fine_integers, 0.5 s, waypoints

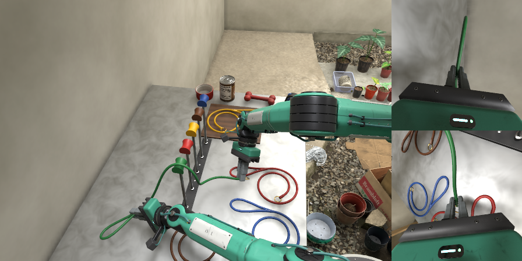R 574 -272 46, 16 55 -82, 52 -75 -40, 8. L 931 -104 64, 84 -33 -43, 35 -26 90, 8. Camera 633 416 942, 9 -72 -69, -100 -6 -7
57380,-27172,4587,-25070,-6561,-4159,832,93085,-10398,6426,18145,10830,8131,809

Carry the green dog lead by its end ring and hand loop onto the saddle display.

57318,-27160,4574,-25071,-6562,-4158,5998,93076,-10481,6434,18141,10825,8118,101
